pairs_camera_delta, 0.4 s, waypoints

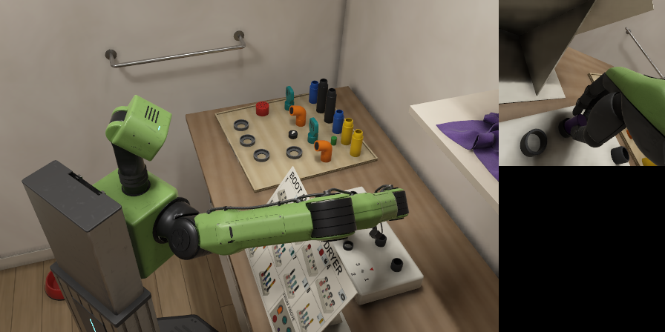R 259 163 1449, -1 54 84, -84 -46 28, 14, tips 15 31 124, 24 60 125, 6 61 125, -10 43 56. Base. Camera 1187, -2 -75 -67

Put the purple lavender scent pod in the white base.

position x=+0 y=+8 z=+6 rotation rx=+0.1 ry=+0.7 rz=+0.7 grip=-14 thumb thumb_x=+1 thumb_y=+10 thumb_z=-3 index index_x=-1 index_y=-5 index_z=-2 middle middle_x=+1 middle_y=-4 middle_z=-1 ring ring_x=+0 ring_y=+0 ring_z=+0 | base forward=+0 left=+0 turn_left=+0.0
